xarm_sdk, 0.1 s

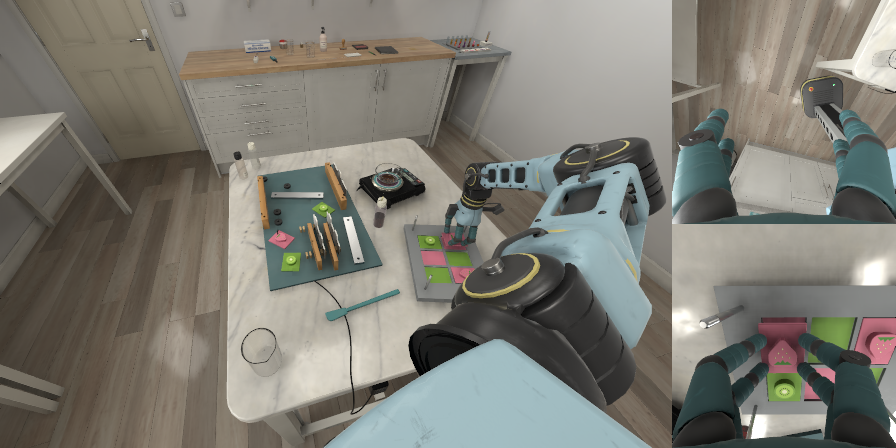R 260 -689 51, 0 0 -100, -71 71 0, 32, tips 19 -25 131, 19 23 131, -19 23 131, -19 -26 131. L 358 370 476, 0 0 -100, -19 -98 0, 112, tips 19 66 131, 19 -66 131, -19 -66 131, -19 66 131. Base. Head -43 46. Camera 111 -56 655, 51 -48 -71, -68 -73 0
right.set_servo_cartesian([259.8, -688.6, 51.0, 179.9, -0.3, -135.1])
right.set_gripper_position(244)
right.move_thumb(18.5, -25.4, 130.8)
right.move_index(18.6, 22.8, 131.2)
right.move_middle(-18.6, 22.7, 131.2)
right.move_ring(-18.6, -25.5, 131.1)
left.set_servo_cartesian([358.1, 369.6, 475.5, -179.9, -0.1, -10.9])
left.set_gripper_position(850)
left.move_thumb(18.6, 66.1, 131.0)
left.move_index(18.6, -66.1, 131.0)
left.move_middle(-18.6, -66.1, 131.1)
left.move_ring(-18.6, 66.1, 131.0)
base.move(0.0, 0.0, 0.0)
head.move(-43.0, 45.5)

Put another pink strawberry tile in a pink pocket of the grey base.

right.set_servo_cartesian([258.8, -688.6, 48.2, 179.9, -0.3, -135.0])
right.set_gripper_position(132)
right.move_thumb(18.6, -11.0, 126.2)
right.move_index(18.6, 2.3, 123.3)
right.move_middle(-18.6, 2.3, 123.3)
right.move_ring(-18.6, -4.1, 124.1)
left.set_servo_cartesian([358.2, 369.5, 475.5, -179.9, 0.0, -10.9])
base.move(0.1, 0.0, 0.0)
